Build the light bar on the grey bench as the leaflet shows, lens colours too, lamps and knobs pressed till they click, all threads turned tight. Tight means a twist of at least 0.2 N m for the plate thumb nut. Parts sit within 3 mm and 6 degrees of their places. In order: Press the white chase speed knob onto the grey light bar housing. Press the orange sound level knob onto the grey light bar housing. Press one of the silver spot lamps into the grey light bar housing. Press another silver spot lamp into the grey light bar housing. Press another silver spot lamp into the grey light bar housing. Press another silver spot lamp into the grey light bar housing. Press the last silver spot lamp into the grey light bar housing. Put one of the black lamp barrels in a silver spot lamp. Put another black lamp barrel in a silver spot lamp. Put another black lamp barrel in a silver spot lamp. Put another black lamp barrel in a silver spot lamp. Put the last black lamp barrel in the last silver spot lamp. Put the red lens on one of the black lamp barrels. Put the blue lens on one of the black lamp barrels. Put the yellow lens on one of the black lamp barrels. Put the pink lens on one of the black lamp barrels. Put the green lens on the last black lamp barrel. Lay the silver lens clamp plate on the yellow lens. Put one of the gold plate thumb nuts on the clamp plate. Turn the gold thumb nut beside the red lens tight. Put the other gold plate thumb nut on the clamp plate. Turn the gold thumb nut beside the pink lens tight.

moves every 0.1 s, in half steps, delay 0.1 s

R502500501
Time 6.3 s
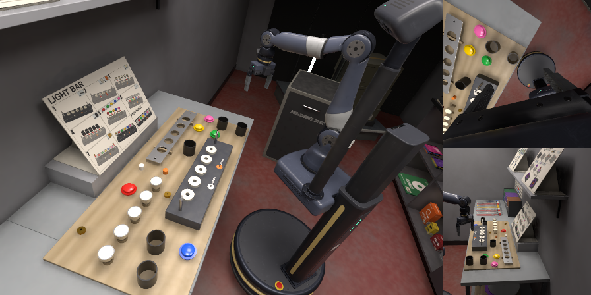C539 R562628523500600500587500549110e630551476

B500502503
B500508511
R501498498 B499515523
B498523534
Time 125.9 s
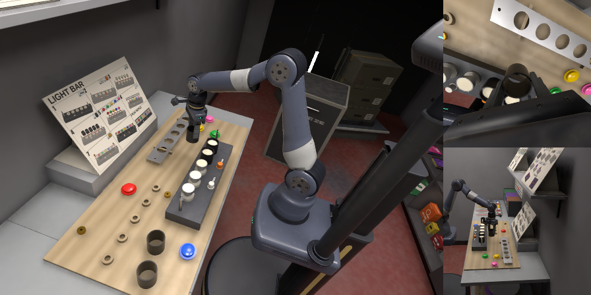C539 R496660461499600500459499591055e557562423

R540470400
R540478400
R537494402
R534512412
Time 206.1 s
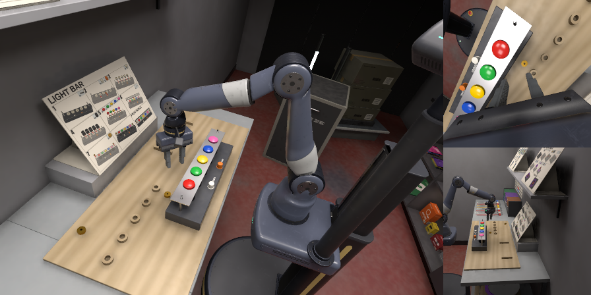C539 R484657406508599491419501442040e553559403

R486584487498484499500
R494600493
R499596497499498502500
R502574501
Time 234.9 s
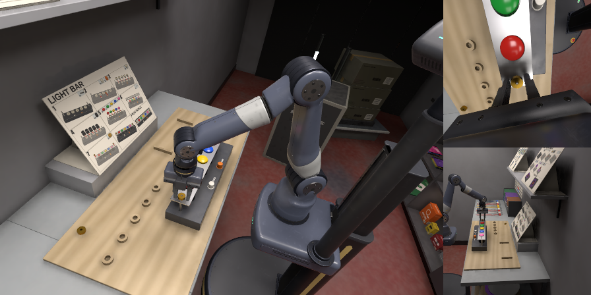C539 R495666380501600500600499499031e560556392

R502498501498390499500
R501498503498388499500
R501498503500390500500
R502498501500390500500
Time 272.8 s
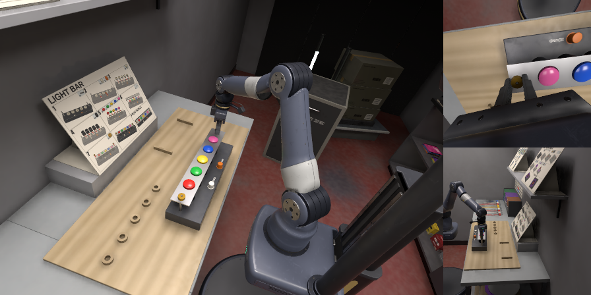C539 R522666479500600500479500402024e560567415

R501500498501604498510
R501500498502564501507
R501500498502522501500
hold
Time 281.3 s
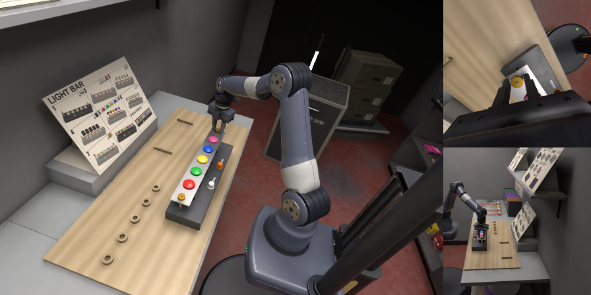C539 R522666479500600500589500454031e560567415

R501498498500390500500
R501498498500390500500
R500498500500388500500
R500500500500390500500
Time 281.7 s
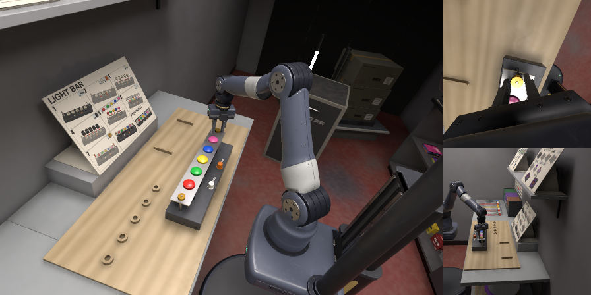C539 R522666479500600500594500535031e560567415

R501500498498388499500
R501498498498390499500
R500498500500390500500
R502500501499390502500
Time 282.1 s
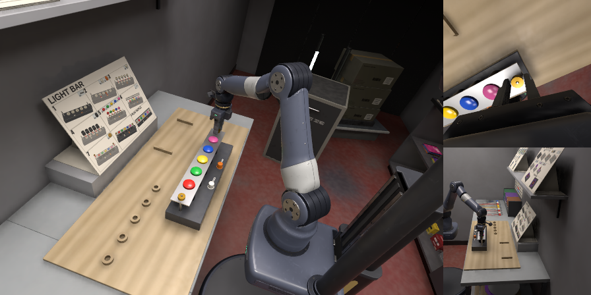C539 R522666479500600500537500593031e560567415

R503498499499390502500
R501498498500388500500
R501498498500388500500
R501500498500390500500
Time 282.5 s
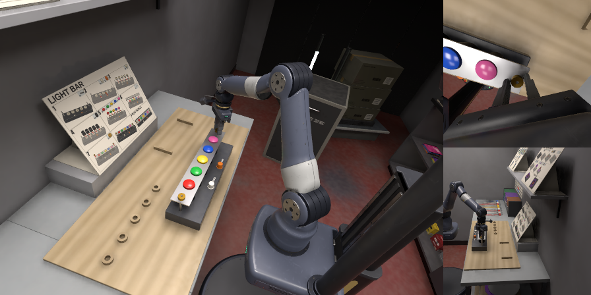C539 R522666479500600500456500590031e560567415

R500500500500390500500
R500498500500390500500
R501498498500388500500
R503498499500390500500
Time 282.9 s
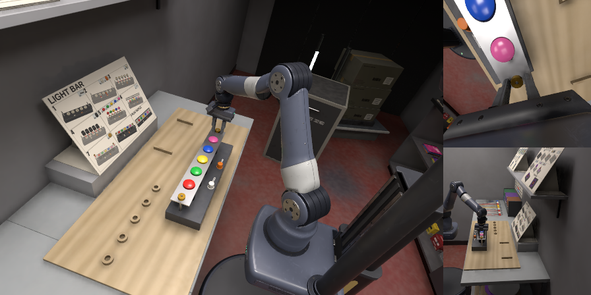C539 R522666479500600500404500527031e560567415

R503498499499398502500
R501498498499436502500
R501500498500478500500
hold
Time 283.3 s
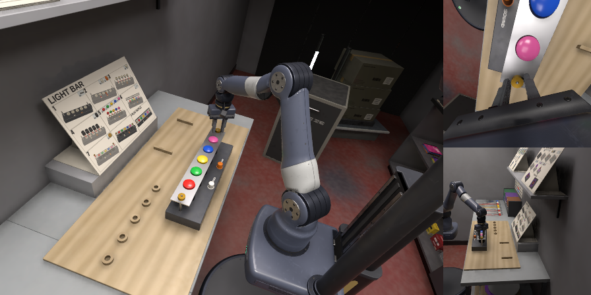C539 R522666479500600500405500468031e560567415

R500498500500500500469
R500498500
hold
hold
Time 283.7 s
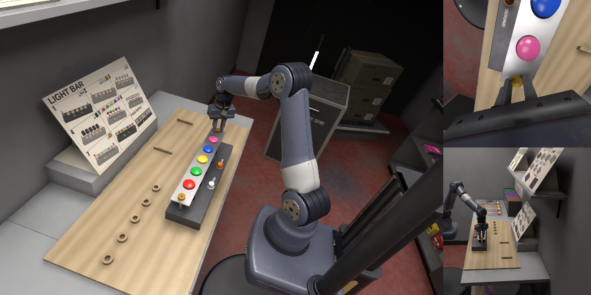C539 R522666479500600500405500467024e560567415

hold
hold
R501500498500548500500
R501500498500594500500
R501500498500608500500
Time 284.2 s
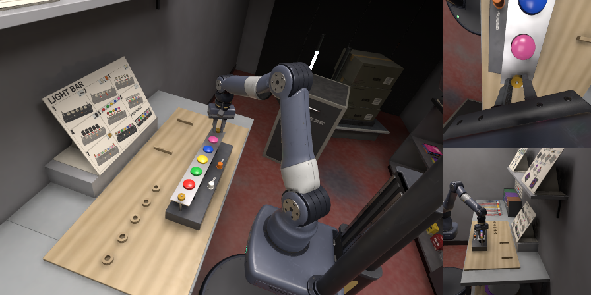C539 R522666479500600500400500491024e560567415

R501500498501610498500
R501500498501612498500
R501500498500612500500
R501500498500610500500
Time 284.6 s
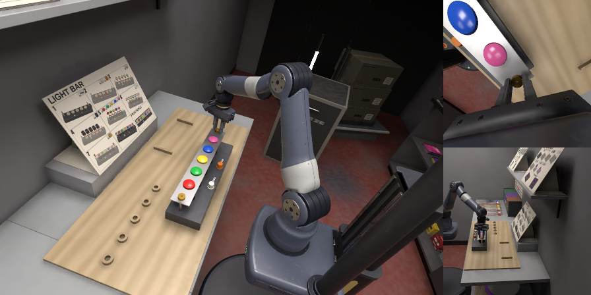C539 R522666479500600500426500567024e560567415

R501500498501612498500
R501500498501610498500
R501500498500612500500
R501500498500612500500
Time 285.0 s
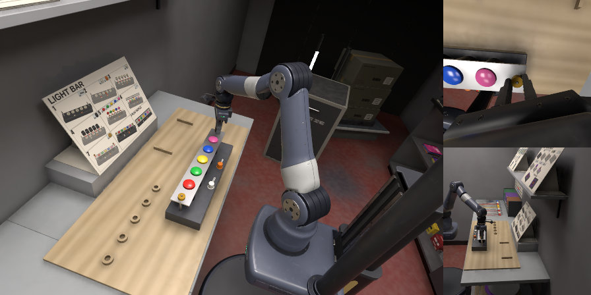C539 R522666479500600500501500600024e560567415

R501500498500612500500
R501500498502610501500
R501500498503612499500
R501500498501612498500
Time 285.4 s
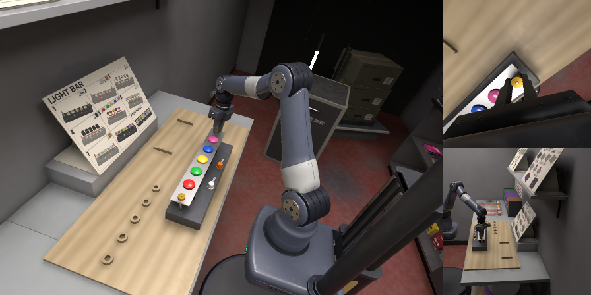C539 R522666479500600500575500567024e560567415

R501500498500612500500
R501500498500612500500
R501500498500610500500
R501500498500610500500
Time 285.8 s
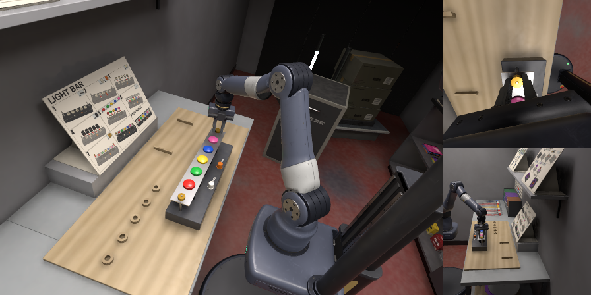C539 R522666479500600500599500488024e560567415

R501500498501610498500
R501500498501614498500
R501500498501612498500
R501500498500612500500
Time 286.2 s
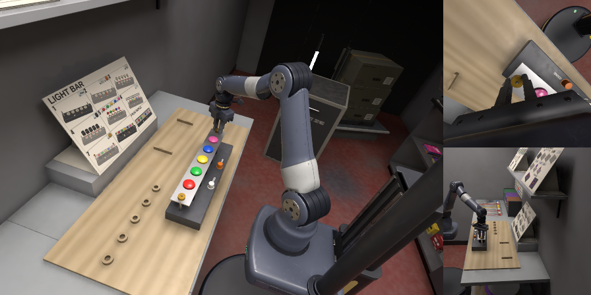C539 R522666479500600500558500418024e560567415

R501500498500610500500
R501500498500612500500
R501500498501610498500
R501500498501612498500
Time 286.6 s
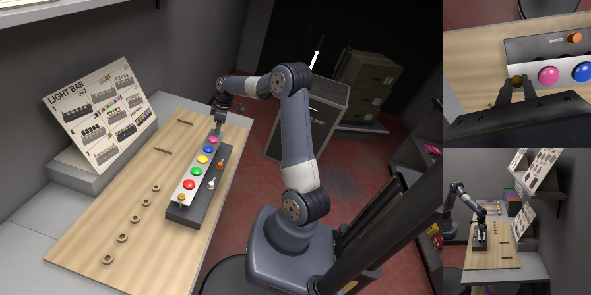C539 R522666479500600500478500402024e560567415

R501500498502604501510
R501500498502566501507
R501500498501524498500
hold
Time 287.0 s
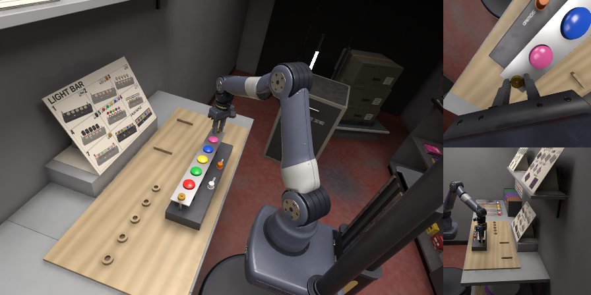C539 R522666478500600500427500432031e560567415

R500498500500492500500
R502498501500452500500
R502500501500412500500
R501500498499394502500
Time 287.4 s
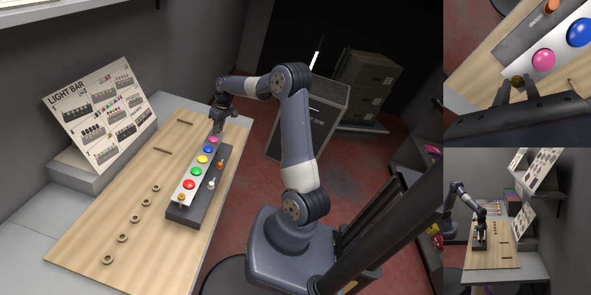C539 R522666479500600500445500417031e560567415

R501498498499388502500
R501498498500388500500
R501498498500388500500
R501498498500388500500
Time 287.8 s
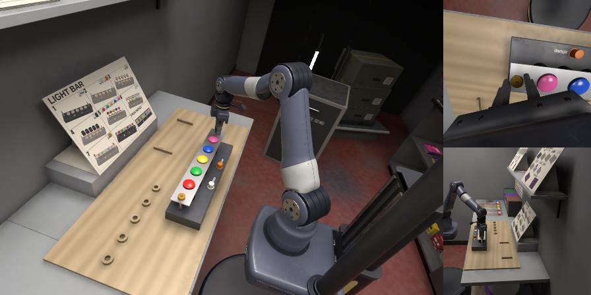C539 R522666478500600500525500403031e560567415

R502498501500390500500
R500500500498390499500
R501500498498390499500
R501498498499390502500
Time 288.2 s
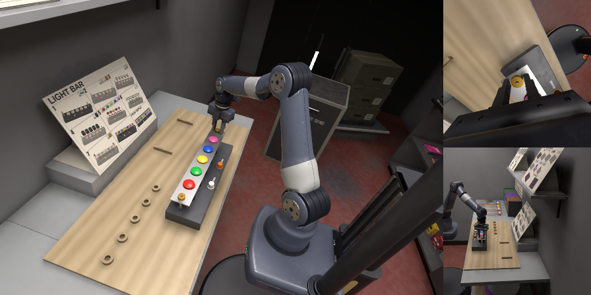C539 R522666479500600500589500454031e560567415

R503498499499388502500
R503498499500390500500
R501498498500390500500
R500498500500390500500
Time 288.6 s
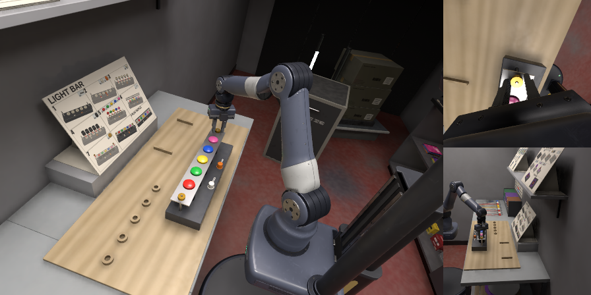C539 R522666479500600500594500535031e560567415

R500500500500388500500
R501500498500388500500
R501498498500390500500
R501498498500392500500
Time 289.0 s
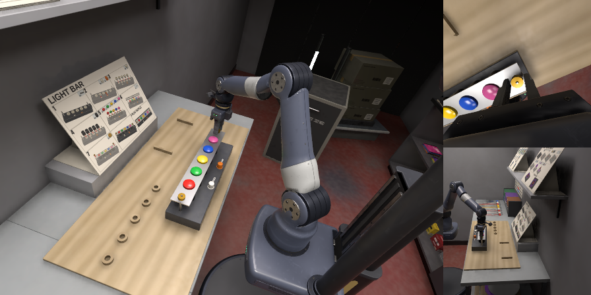C539 R522666479500600500537500593031e560567415

R501498498500396500500
R500498500500436500500
hold
R503500499
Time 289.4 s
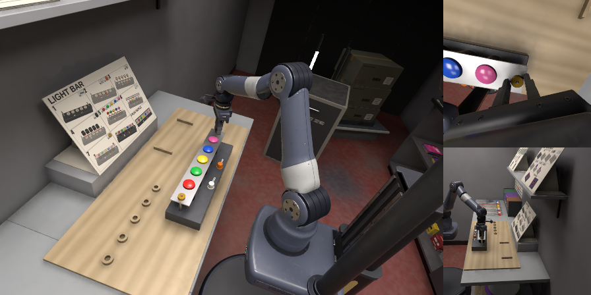C539 R522666479500600500478500597031e560567415

R503500499500500500469
hold
hold
hold
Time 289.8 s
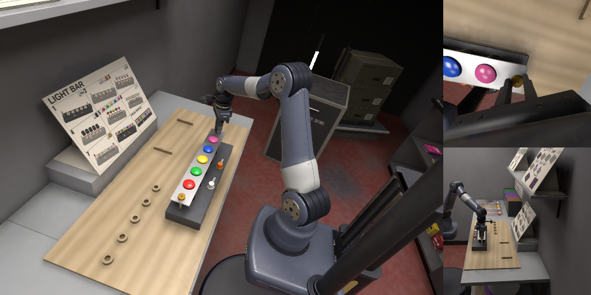C539 R522666479500600500477500597025e560567415

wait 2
R501500498500546500500
R501500498500592500500
R501500498500608500500
R501500498500610500500
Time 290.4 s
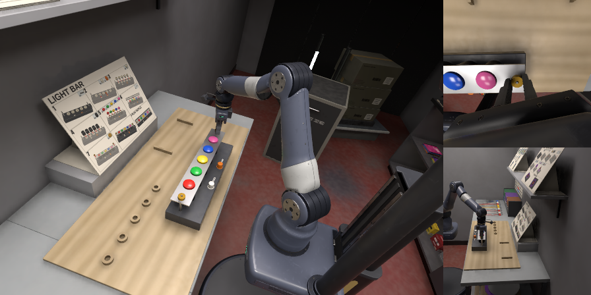C539 R522666479500600500510500599024e560567415

R501500498501608498500
R501500498501608498500
R501500498500608500500
R501500498500608500500
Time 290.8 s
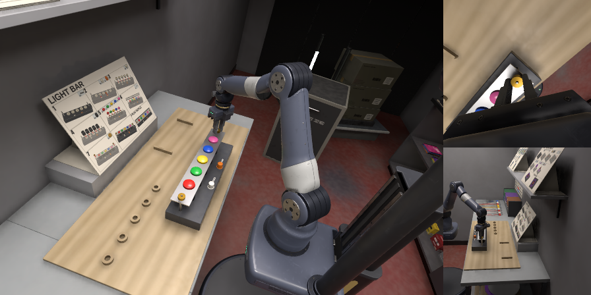C539 R522666479500600500580500560024e560567415

R501500498500610500500
R501500498501602498500
R501500498501564498500
R500500500502524501500
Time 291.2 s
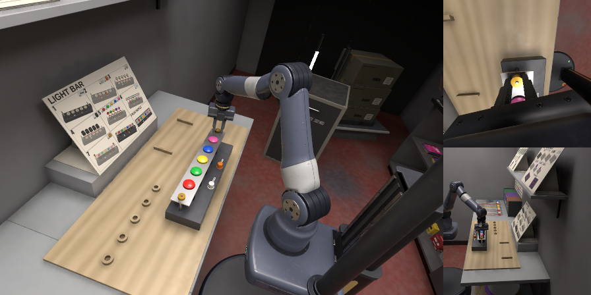C539 R522666478500600500599500486025e560567415

hold
hold
R502500501500522500500
R502500501500540500500
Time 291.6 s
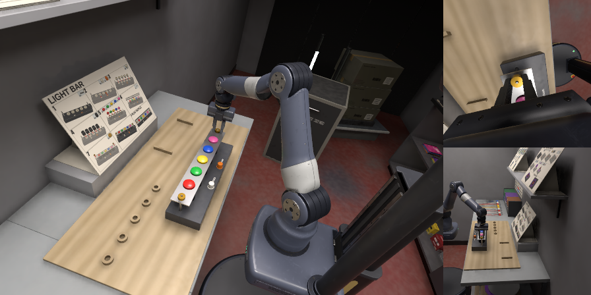C539 R522666478500600500597500475024e560567415

R501500498500530500500
R501498498500512500500
hold
hold
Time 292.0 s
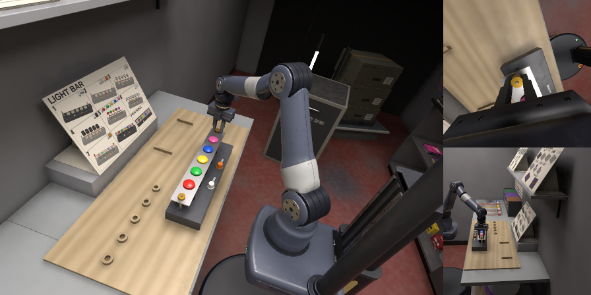C539 R522666479500600500591500457024e560567415

R501498498500524500500
R501498498500542500500
R501498498500532500500
hold
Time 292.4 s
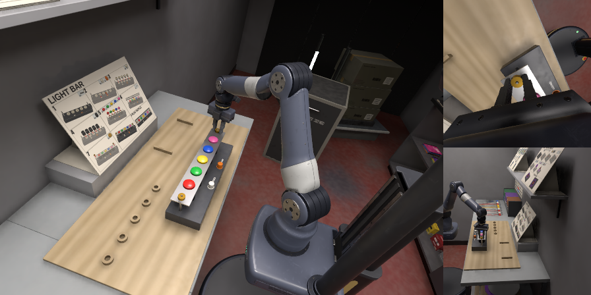C539 R522666479500600500583500444024e560567415

R501498498500504500500
hold
R501498498500508500500
R501498498500536500500
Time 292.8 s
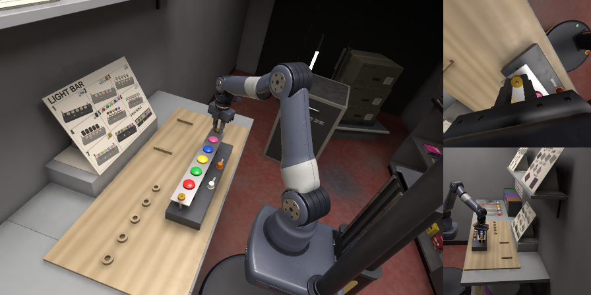C539 R522666479500600500580500440024e560567415

R501498498500568500500
R501498498500582500500
R503498499501584498500
R503500499501586498500
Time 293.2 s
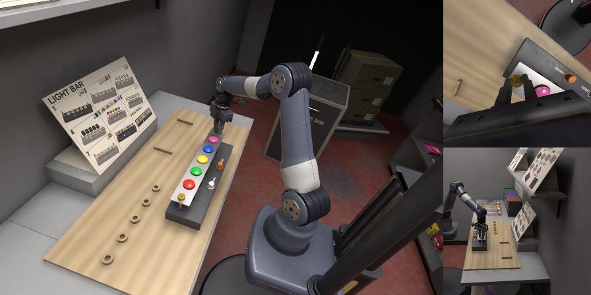C539 R522666479500600500549500413025e560567415

R501500498500584500500
R501500498500584500500
R503500499500584500500
R501498498502584501500
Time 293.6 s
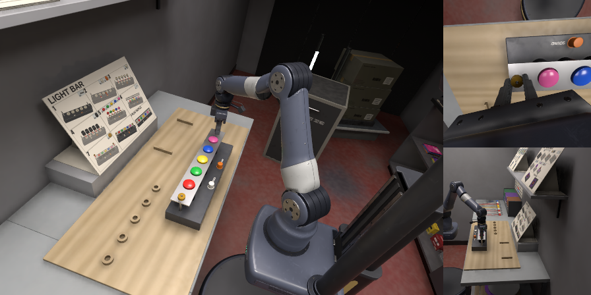C539 R522666479500600500489500401025e560567415

R501498498502578501500
R501498498500552500500
hold
hold
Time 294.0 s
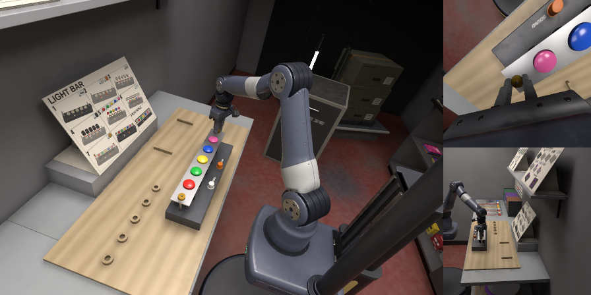C539 R522666479500600500441500420025e560567415

hold
R501498498500518500500
R501498498500532500500
R501498498500524500500
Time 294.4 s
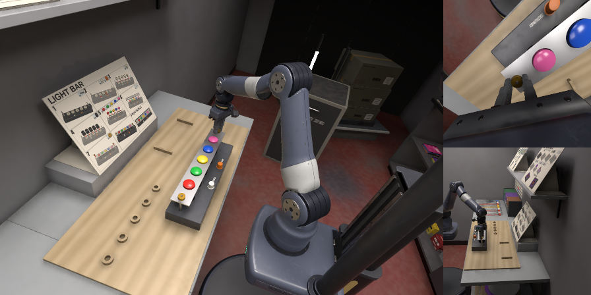C539 R522666479500600500436500423024e560567415

hold
hold
R500498500500502500510
R500498500500502500509
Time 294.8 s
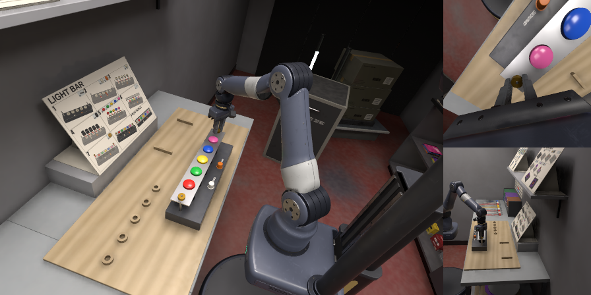C539 R522666479500600500428500430024e560567415

hold
R501500498
R501498498500500500512
R501486498
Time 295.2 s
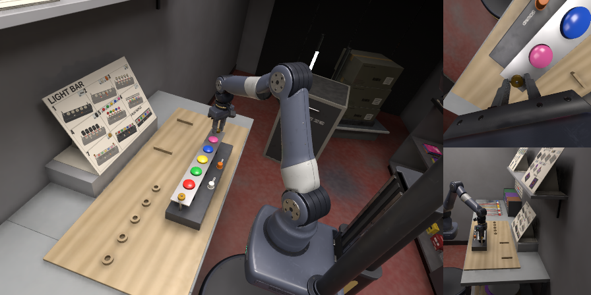C539 R522666479500600500428500431033e560567415

R503470499
R508444497500496500500
R515426496500490500500
R530428491500480500500
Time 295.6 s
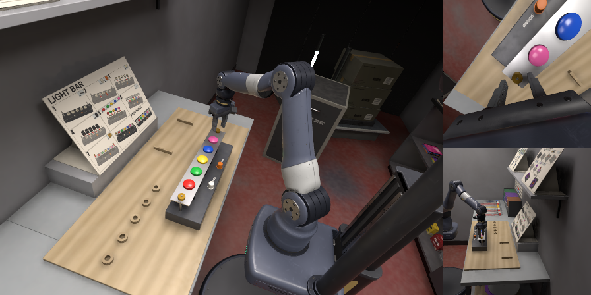C539 R522660478500600500429500430045e561565413

R543442486500472500500
R550454485500468500500
R549466484500466500500
R548472486498468499500
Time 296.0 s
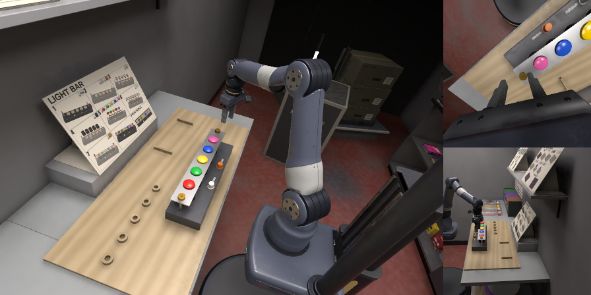C539 R531646476500600500444500417045e568560406

R546474485498470499500
R540476489500472500500
R533480490500478500500
R523486493500484500500
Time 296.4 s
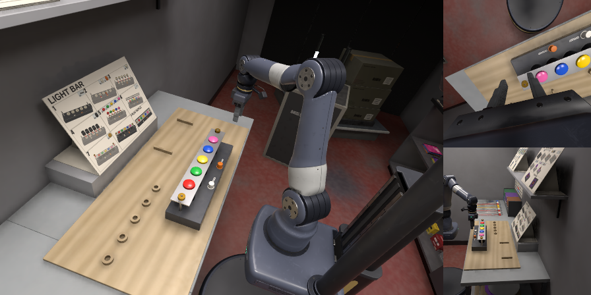C539 R540641473500600500464500407045e573556400

R513492495500490500500
hold
hold
hold
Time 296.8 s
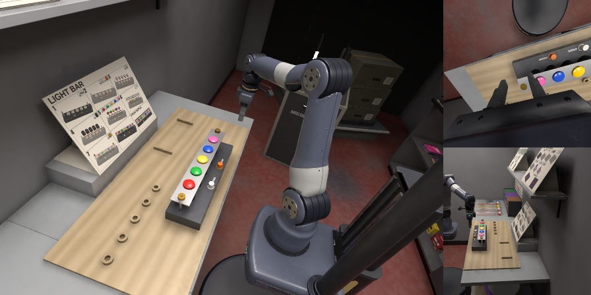C539 R544639472499600500472500404045e575555398

hold
hold
hold
hold
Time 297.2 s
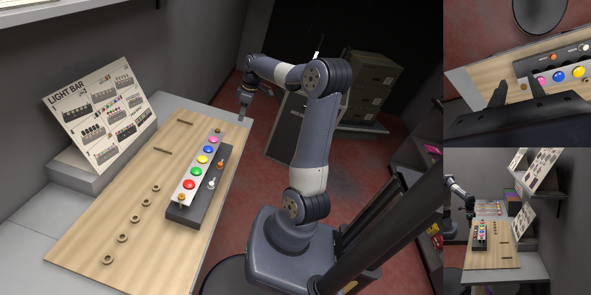C539 R543639472500600500472500404045e575555398

hold
hold
hold
hold
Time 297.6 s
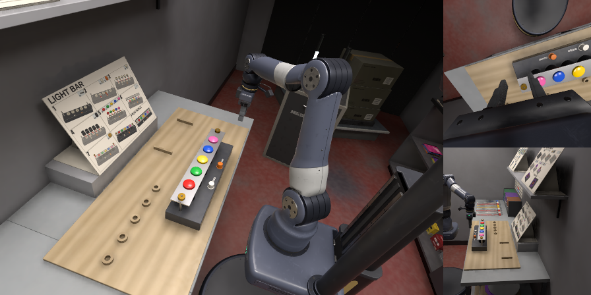C539 R543639472500600500472500404045e575555398

done
